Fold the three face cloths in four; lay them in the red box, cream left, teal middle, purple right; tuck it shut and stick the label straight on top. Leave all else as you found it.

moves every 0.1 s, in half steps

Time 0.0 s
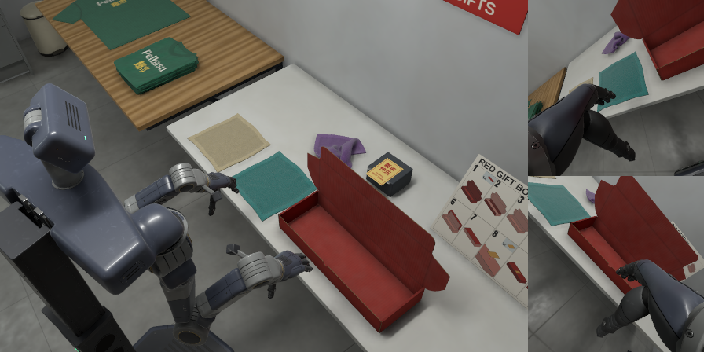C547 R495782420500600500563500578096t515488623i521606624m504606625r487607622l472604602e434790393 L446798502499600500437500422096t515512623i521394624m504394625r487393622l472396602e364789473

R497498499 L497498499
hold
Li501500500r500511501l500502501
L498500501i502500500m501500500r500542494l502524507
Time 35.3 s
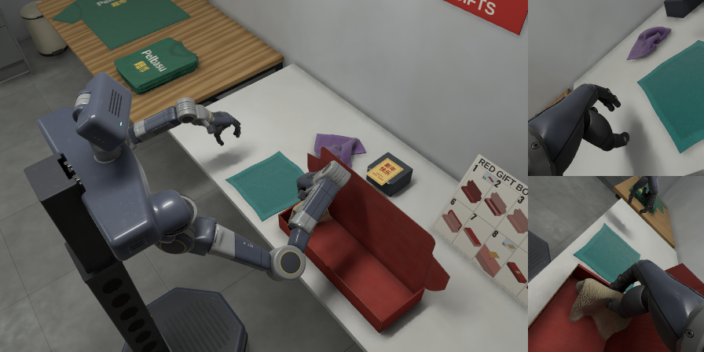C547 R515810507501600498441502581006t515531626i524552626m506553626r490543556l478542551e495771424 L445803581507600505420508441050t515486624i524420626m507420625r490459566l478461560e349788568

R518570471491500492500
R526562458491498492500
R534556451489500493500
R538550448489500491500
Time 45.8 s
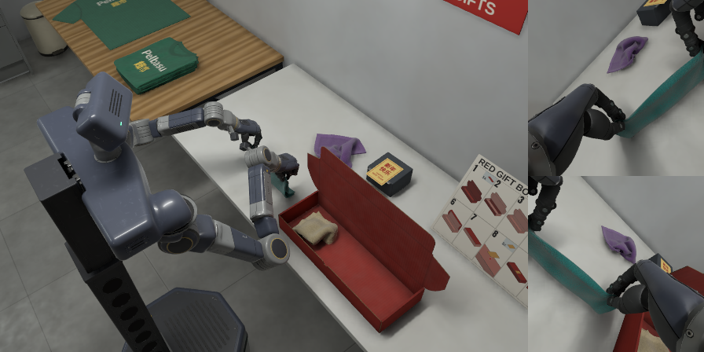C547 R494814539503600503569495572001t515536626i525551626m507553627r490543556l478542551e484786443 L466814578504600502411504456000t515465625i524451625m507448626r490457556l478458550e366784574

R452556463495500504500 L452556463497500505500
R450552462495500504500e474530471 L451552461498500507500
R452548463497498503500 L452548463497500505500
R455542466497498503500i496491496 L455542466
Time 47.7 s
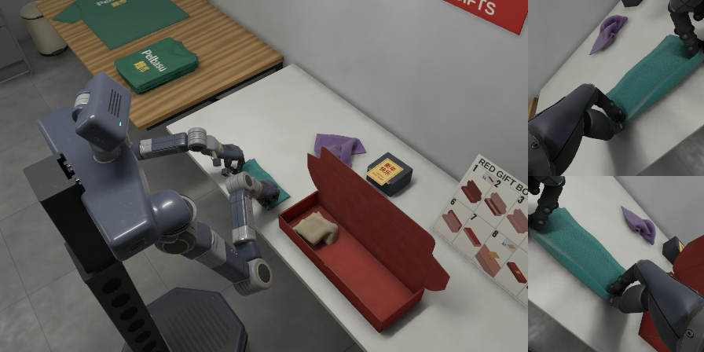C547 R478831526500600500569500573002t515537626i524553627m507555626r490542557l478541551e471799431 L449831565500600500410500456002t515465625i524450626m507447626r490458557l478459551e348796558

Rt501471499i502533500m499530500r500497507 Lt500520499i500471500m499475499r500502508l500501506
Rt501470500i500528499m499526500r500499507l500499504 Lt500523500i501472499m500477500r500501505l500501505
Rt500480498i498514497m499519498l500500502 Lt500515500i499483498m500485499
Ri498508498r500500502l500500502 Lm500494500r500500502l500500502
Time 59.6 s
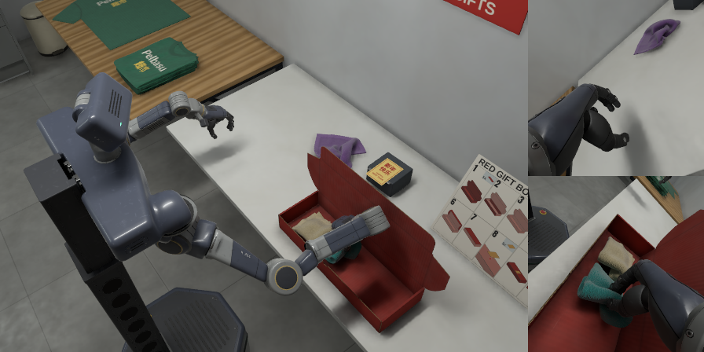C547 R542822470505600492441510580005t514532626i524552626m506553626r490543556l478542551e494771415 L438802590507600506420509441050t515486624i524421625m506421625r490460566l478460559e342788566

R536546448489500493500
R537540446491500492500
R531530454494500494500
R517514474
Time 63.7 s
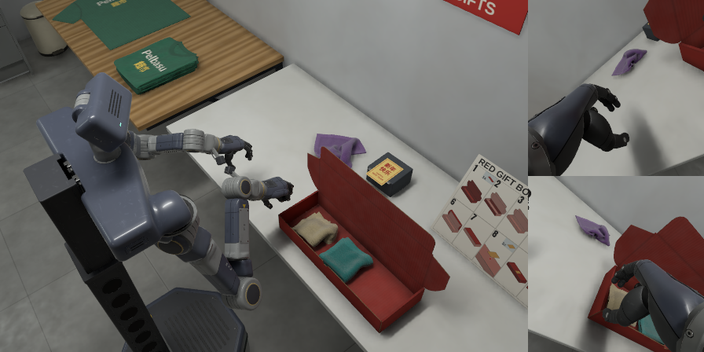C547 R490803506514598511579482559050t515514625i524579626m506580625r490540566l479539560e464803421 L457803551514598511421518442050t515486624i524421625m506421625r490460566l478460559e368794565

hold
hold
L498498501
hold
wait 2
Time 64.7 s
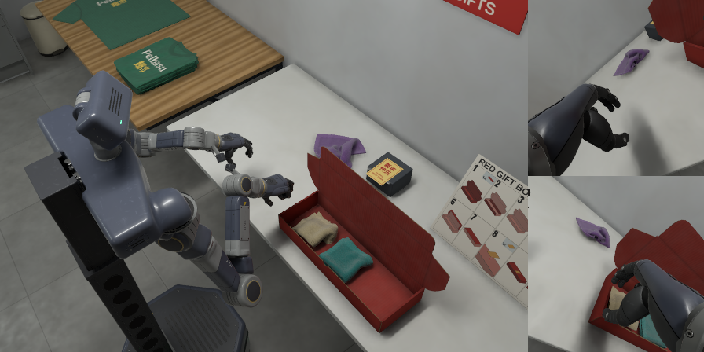C547 R491803510514598511579482559050t515514625i524579626m506580625r490540566l479539560e465803426 L458803556514598511421518442050t515486624i524421625m506421625r490460566l478460559e369794570

B535533499
B541538499
B544541499
B544542499
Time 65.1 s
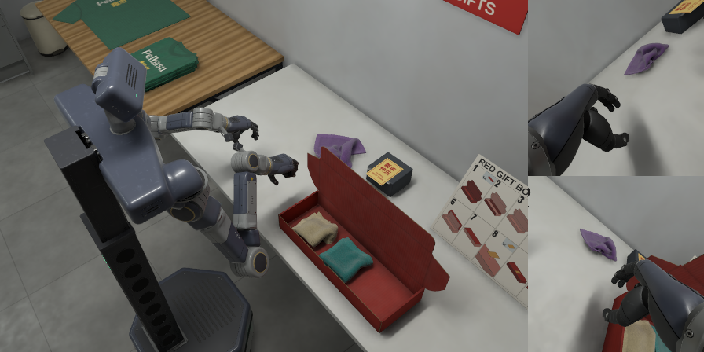C547 R496803535514598511579482559050t515514625i524579626m506580625r490540566l479539560e469803450 L463803580514598511421518442050t515486624i524421625m506421625r490460566l478460559e373794594

B543540499
B540536499
B534531500
B526525500
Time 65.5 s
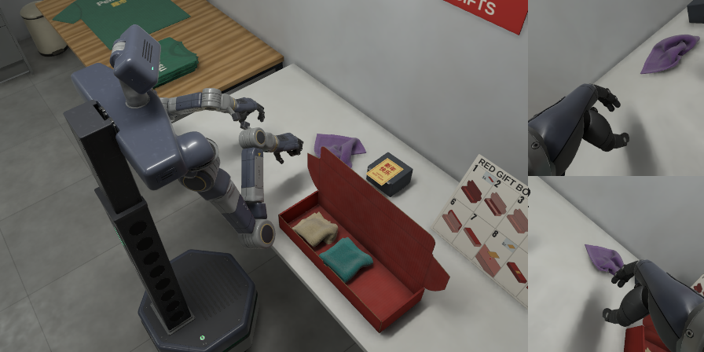C547 R501804559514598510579483559050t515514625i524579626m506580625r490540566l479539560e473803473 L468804605514598510420517442050t515486624i524421625m506421625r490460566l478460559e378794618

B518517500
B509508500
hold
hold
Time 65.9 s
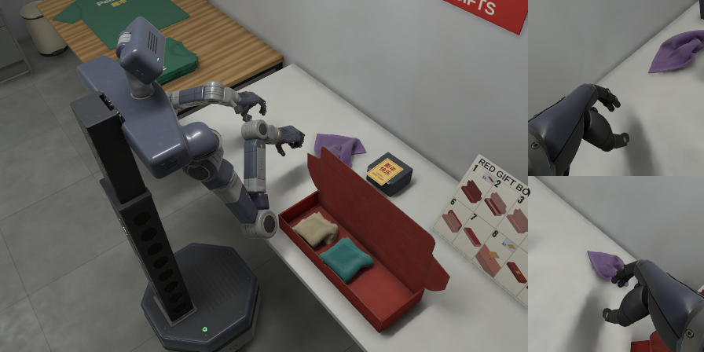C547 R502803566514598510579482558050t515514625i524579626m506580625r490540566l479539560e474803480 L469803611514598510420517442050t515486624i524421625m506421625r490460566l478460559e380794624

hold
hold
hold
hold
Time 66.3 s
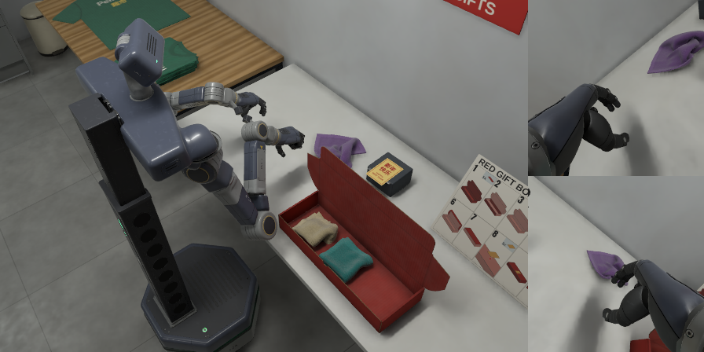C547 R502803565514598511579482558050t515514625i524579626m506580625r490540566l479539560e475803480 L469803610514598511421518442050t515486624i524421625m506421625r490460566l478460559e379794624

hold
hold
L550500498499500503500t500499500m500501500
L601502499496502506500t501494500i500502500m500503500r500500499e602468517
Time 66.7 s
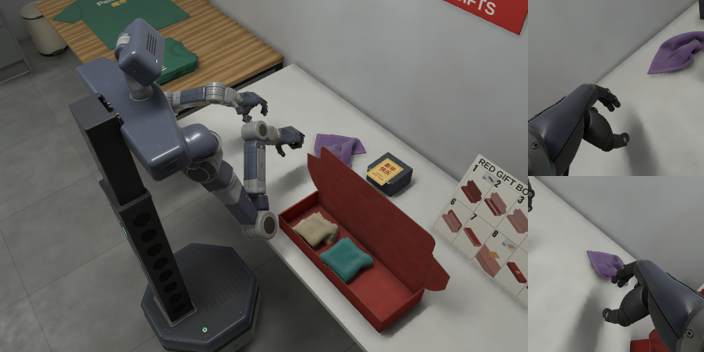C547 R501803565514598511579482558050t515514625i524579626m506580625r490540566l479539560e475803480 L473803611513599510420517442050t515486624i524421625m506421625r490460566l478460559e384793625

L621504496494504508500t500497500m500502500r500499500e613456516
L621504498494502506500t500495500i500503500m500502500e607454505
L617504497496502506500t500501500i500501500r500500501e599454493
L614508496496502506500t500501500e594454484
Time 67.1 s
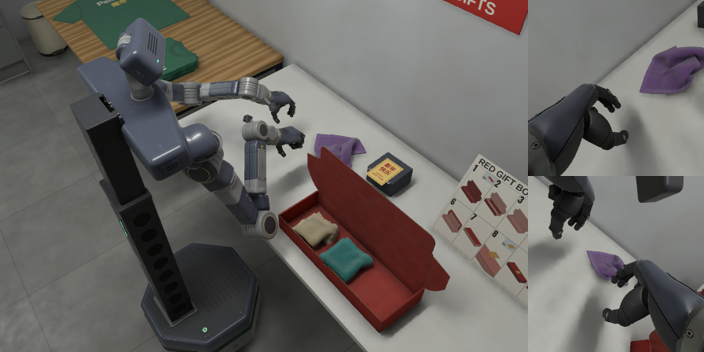C547 R502803565514598510579482558050t515514625i524579626m506580625r490540566l479539560e475803480 L499805610506600506418509443043t515482624i524423625m506423625r490459566l478460559e408783626

L614514496495502504500e591454474
L615520498495502504500
L611532499495502504500m500499500
L601544499495502504500
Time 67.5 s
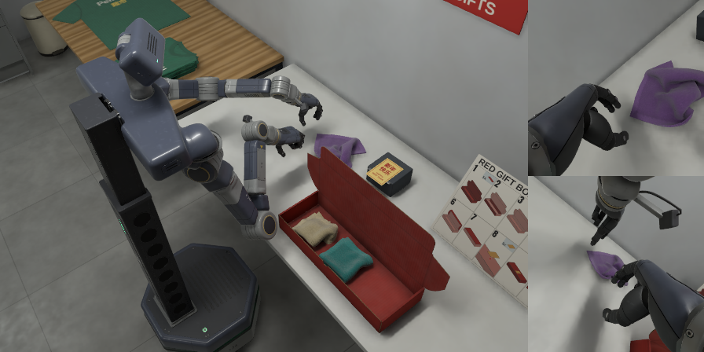C547 R502803565514598511579482558050t515514625i524579626m506580625r490540566l479539560e475803480 L525810609501600502417502444045t515483624i524423625m506424625r490460566l478460559e427773618

L569570498
L535592499500500500500
L511586503
L501562502
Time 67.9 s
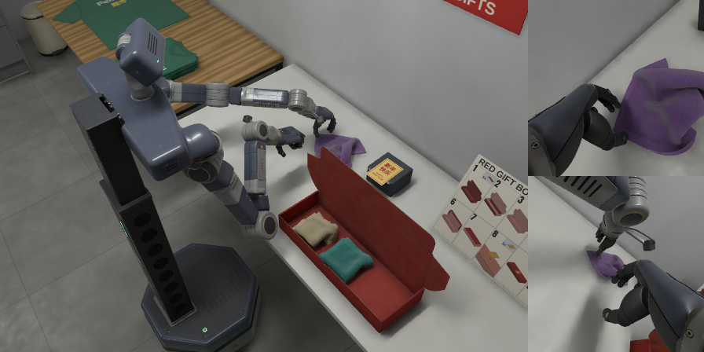C547 R502803565514598511579482558050t515514625i524579626m506580625r490540566l479539560e475803480 L535828609499600500417499444045t515483624i524423625m506423625r490460566l478460559e435773608

L496542501
L496528499
L498514501
hold
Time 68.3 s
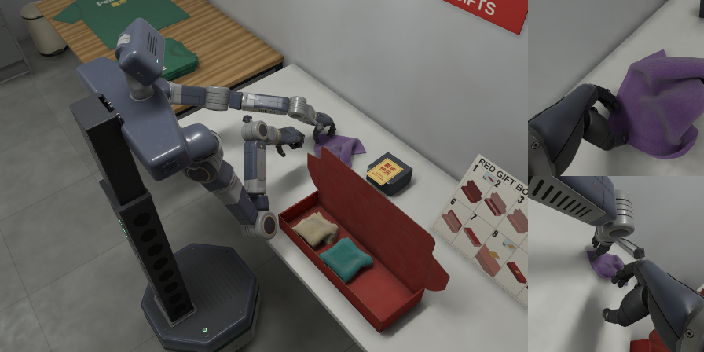C547 R502803565514598511579482558050t515514625i524579626m506580625r490540566l479539560e474803480 L535834609500600500417500444045t515484624i523424625m506423625r490460566l478460559e435774606

hold
Lt500499500
Rt500503500i500496500m500497500 Lt500496500i500503500m500503500
Rt500505500i500495500m500495500 Lt500495500i500504500m500504500
Ri500495500m500495500 Li500504500m500504500
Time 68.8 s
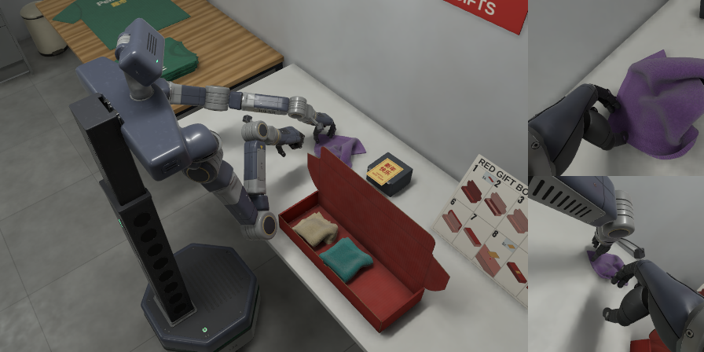C547 R502803565514598511579482558045t515516625i524576626m506577625r490540566l479539560e475803480 L535834609500600500417501444042t515482624i523425625m506425625r490460566l478460559e435774606

Rt500501500i500498500m500499500 L496504499t500495500i500504500m500504500
Rt500506499i500496499m500497499r500500499l500500499 Li500504500m500504500
Rt500502500i500498500m500499500r500501500l500499500 Lt501495500i500504500m500504500
Rt500506499i500496500m500497500r500501499l500500499 Lt501495500i500504500m500504500
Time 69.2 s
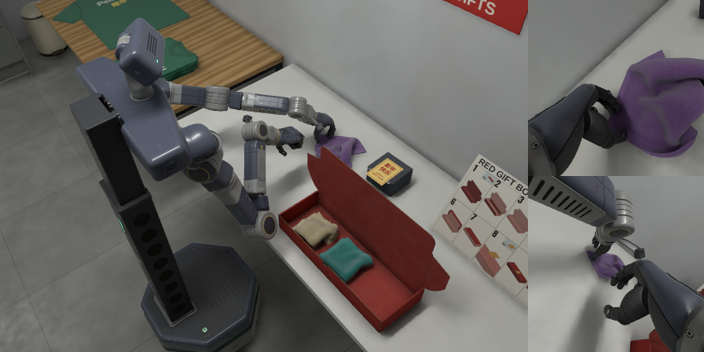C547 R502803565514598511579482558036t515521624i524572625m506574625r490540565l479539559e475803480 L535834609500600500417501444034t514478624i523430625m506430625r490460566l478460559e435774606

Rt500499500i500501500m500500501r500500501l500500501 Lt501495500i500504500m500504500
Lt500495500i500504500m500504500
Lt500495500i500504500m500504501
Lt500495500i500504500m500504501
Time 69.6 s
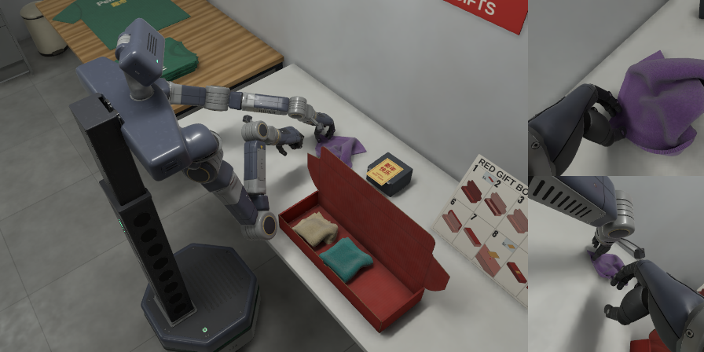C547 R502803565514598511579482558037t515521624i524573625m506574626r490540566l479539560e475803480 L535834609500600500417501444024t515473625i523434625m506435625r490460566l478460559e435774606

Lt500495500i500504500m500504500
Lt500495500i500505500m500505500
L494504502t500495500i500505500m500505500
Lt500495500i500505500m500505500
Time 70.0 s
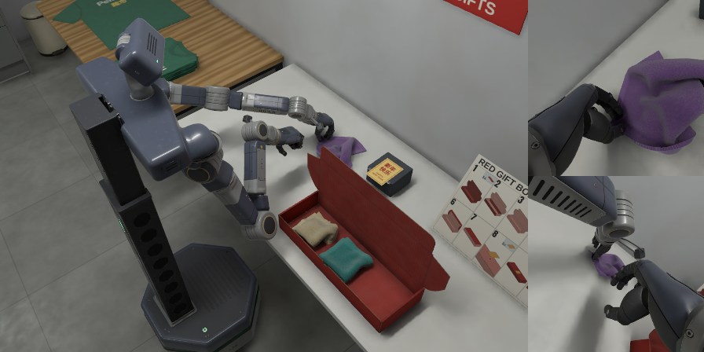C547 R502803565514598511579482558038t515521624i524573625m506574626r490540566l479539560e475803480 L535834609500600500417501444014t515468625i524439625m506440625r490460566l478460559e435774606

Lt500494500i500505500m500505500
R497500499500498500500 L496502501t500494500i500505500m500505500
R498500486498488501500 L496490501t500494500i500505500m500505500e502492506
R499500473497474503500 L492478501500502500500t500493500i500506500m500505500e497492516
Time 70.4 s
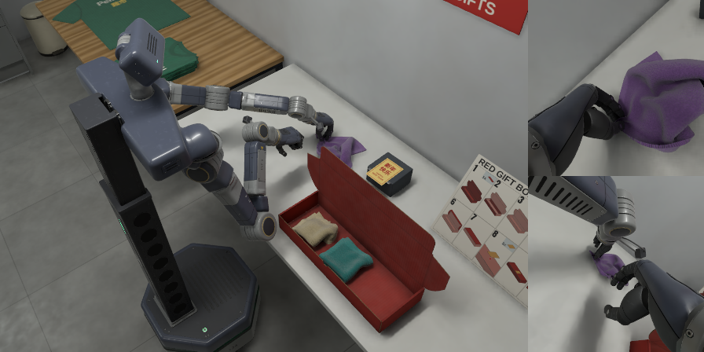C547 R502804564513599511577483562038t515521624i524573625m506574626r490540566l479539560e474803478 L535833609500600500417500444004t515463625i524444626m506445626r490460566l478460559e435774607

R499498465497468503500 L468468500500510500500t500492500i500506500m500506500
R497498465497468503500 L440466497500518500500t500491499i500506499m500507499
R496498480499480503500 L421474496500520500500t500494498m500504498
R496498495 L417482496500522500500t501485496i498508498m499509496r500500499
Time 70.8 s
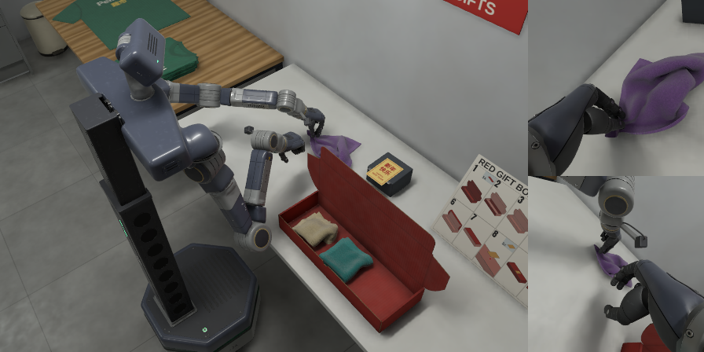C547 R502803557509599511563486577038t515521624i524573625m506574626r490540566l479539560e470803470 L524827609500600501411501454000t515463627i525448626m507447628r490460566l478460559e424779616

L417488496498522501500t501479494i497509497m499511495r500500497l501500498
L418494493499520503500t501476492i497511496m499512494e428530530
L417498490501518502500t501476492m499512494r500500497l501500497e430526523
L416500488501516502500t501476492r500500497
